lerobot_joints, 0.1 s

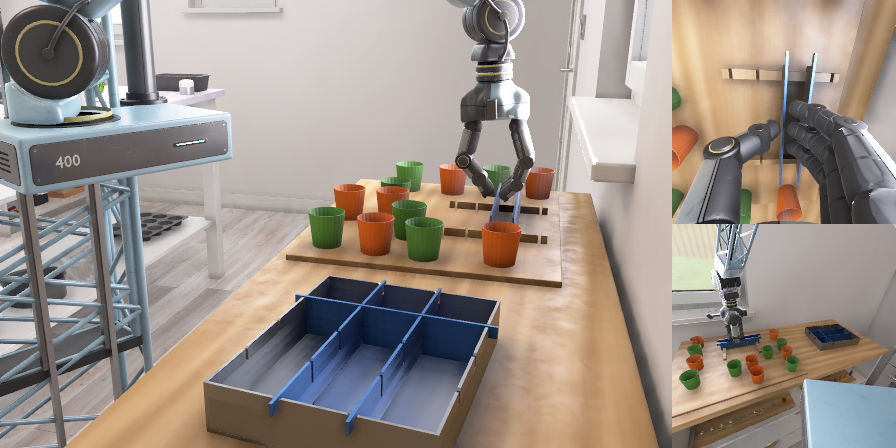R joints -54 38 -3 100 -1 37 25, 501 548 76, 8 4 -100, 88 46 9, 9, tips 0 -17 175, 30 15 178, 0 15 178, -30 15 178. Torso joints 545. Camera 1111 -466 356, -67 68 -29, 71 70 0
{"j1.pos": -54.2, "j2.pos": 38.4, "j3.pos": -3.0, "j4.pos": 100.3, "j5.pos": -0.7, "j6.pos": 36.7, "j7.pos": 24.9, "grip.pos": 6, "thumb_x.pos": 0.0, "thumb_y.pos": -16.9, "thumb_z.pos": 175.4, "index_x.pos": 30.3, "index_y.pos": 15.0, "index_z.pos": 178.0, "middle_x.pos": 0.0, "middle_y.pos": 15.0, "middle_z.pos": 178.0, "ring_x.pos": -30.3, "ring_y.pos": 15.4, "ring_z.pos": 177.8, "t1.pos": 544.7}

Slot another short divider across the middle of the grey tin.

{"j1.pos": -54.2, "j2.pos": 39.7, "j3.pos": -2.9, "j4.pos": 100.6, "j5.pos": -0.7, "j6.pos": 34.9, "j7.pos": 25.0, "grip.pos": 5, "thumb_x.pos": 0.0, "thumb_y.pos": -16.5, "thumb_z.pos": 175.4, "index_x.pos": 30.3, "index_y.pos": 15.2, "index_z.pos": 177.8, "middle_x.pos": 0.0, "middle_y.pos": 15.5, "middle_z.pos": 177.3, "ring_x.pos": -30.3, "ring_y.pos": 15.5, "ring_z.pos": 177.8, "t1.pos": 544.7}
